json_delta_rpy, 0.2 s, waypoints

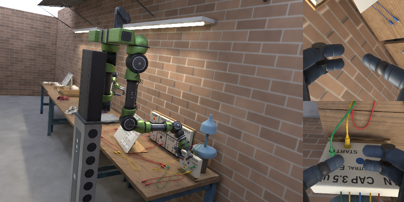R 467 -371 145, 24 -2 -97, -14 99 -6, 25, tips 0 -22 130, 12 21 131, -12 20 131. L 359 504 420, 75 -1 -66, -48 69 -55, 24, tips 0 21 130, 12 -20 131, -12 -20 131. Base. Camera -592 -1460 808, 54 82 -19, 84 -53 13

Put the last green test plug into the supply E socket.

{"right": {"position": {"x": -8.0, "y": 69.9, "z": -12.2}, "rotation": {"roll": 0.9, "pitch": -2.0, "yaw": 5.0}, "thumb": {"thumb_x": 0.0, "thumb_y": -0.7, "thumb_z": 0.4}, "index": {"index_x": 0.0, "index_y": -0.3, "index_z": -0.1}, "middle": {"middle_x": 0.0, "middle_y": -0.2, "middle_z": 0.0}}, "left": {"position": {"x": 0.9, "y": 0.4, "z": -0.4}, "thumb": {"thumb_x": 0.0, "thumb_y": -0.1, "thumb_z": 0.1}, "index": {"index_x": 0.0, "index_y": -0.5, "index_z": 0.1}, "middle": {"middle_x": 0.0, "middle_y": 0.1, "middle_z": 0.1}}, "base": {"forward": 0.1, "left": 0.0, "turn_left": 0.0}}
